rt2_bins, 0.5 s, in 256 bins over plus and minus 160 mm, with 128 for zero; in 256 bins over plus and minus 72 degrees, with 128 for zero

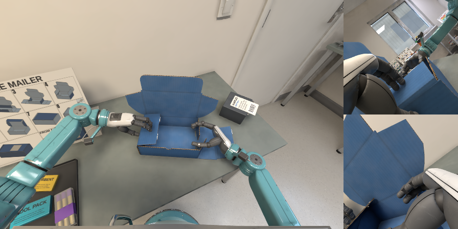R 430 -91 81, 8 99 -11, 99 -7 9, 61, tips 15 9 124, 21 85 125, 4 85 125. L 442 116 86, 2 -60 -80, -2 80 -60, 53, tips 15 -13 124, 21 -81 125, 4 -80 125. Base. Head 0 52. Camera 139 1 581, 62 0 -79, 0 -100 0

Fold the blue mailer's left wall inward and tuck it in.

0 128 128 128 128 128 128 87 127 127 128 128 128 128 128 128 128 132 120 114 175 129 121 113 128 128 128 128 128 128 127 127 129 128 128 128 128 128
